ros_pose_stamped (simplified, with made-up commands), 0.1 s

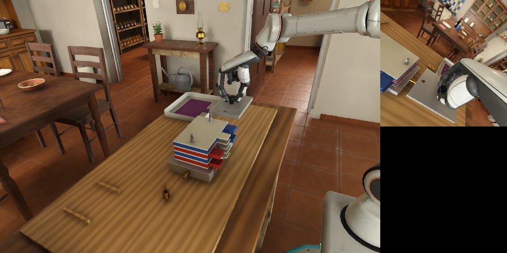R 571 -218 162, 0 0 -100, 100 -1 0, 18, tips 22 48 176, 34 85 177, 9 89 178, -15 61 79, -31 60 72. Base. Camera 302 627 566, 41 -75 -52, -89 -46 -5
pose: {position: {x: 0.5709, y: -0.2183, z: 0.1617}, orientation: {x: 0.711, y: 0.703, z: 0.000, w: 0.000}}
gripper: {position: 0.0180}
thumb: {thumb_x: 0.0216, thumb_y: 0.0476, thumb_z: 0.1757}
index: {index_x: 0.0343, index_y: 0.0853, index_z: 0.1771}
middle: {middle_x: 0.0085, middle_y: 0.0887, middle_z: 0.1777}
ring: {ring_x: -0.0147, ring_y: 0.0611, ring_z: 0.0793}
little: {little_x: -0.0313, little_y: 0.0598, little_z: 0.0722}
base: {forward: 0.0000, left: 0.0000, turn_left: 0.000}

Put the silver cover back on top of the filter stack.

pose: {position: {x: 0.5751, y: -0.1882, z: 0.2039}, orientation: {x: 0.709, y: 0.705, z: 0.001, w: 0.000}}
gripper: {position: 0.0032}
thumb: {thumb_x: 0.0255, thumb_y: 0.0842, thumb_z: 0.1606}
index: {index_x: 0.0307, index_y: 0.0676, index_z: 0.1703}
middle: {middle_x: 0.0078, middle_y: 0.0684, middle_z: 0.1683}
ring: {ring_x: -0.0150, ring_y: 0.0616, ring_z: 0.0789}
little: {little_x: -0.0307, little_y: 0.0597, little_z: 0.0722}
base: {forward: -0.0001, left: -0.0001, turn_left: 0.000}
